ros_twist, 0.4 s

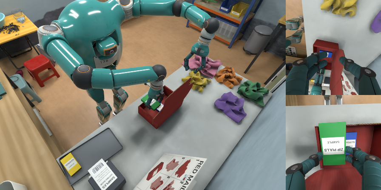R 527 -21 901, 0 -1 -100, 2 100 -1, 49, tips 0 -32 145, 12 34 146, -12 34 146. L 567 242 1008, 4 -34 -94, 99 14 -1, 29, tips 0 23 145, 12 -22 147, -12 -22 147. Base. Camera 823 -435 1633, -41 45 -79, 72 69 2

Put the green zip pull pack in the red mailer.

right_twist: {linear: {x: 0.053, y: 0.142, z: -0.127}, angular: {x: 0.00, y: 0.00, z: 0.00}}
right_gripper: {position: 0.034}
right_thumb: {thumb_x: 0.000, thumb_y: 0.000, thumb_z: 0.000}
right_index: {index_x: 0.000, index_y: 0.000, index_z: 0.000}
right_middle: {middle_x: 0.000, middle_y: 0.000, middle_z: 0.000}
left_twist: {linear: {x: 0.000, y: 0.000, z: 0.000}, angular: {x: 0.00, y: 0.00, z: 0.00}}
left_gripper: {position: 0.028}
left_thumb: {thumb_x: 0.000, thumb_y: 0.000, thumb_z: 0.000}
left_index: {index_x: 0.000, index_y: 0.000, index_z: 0.000}
left_middle: {middle_x: 0.000, middle_y: 0.000, middle_z: 0.000}
cmd_vel: {linear: {x: 0.000, y: 0.000}, angular: {z: 0.000}}
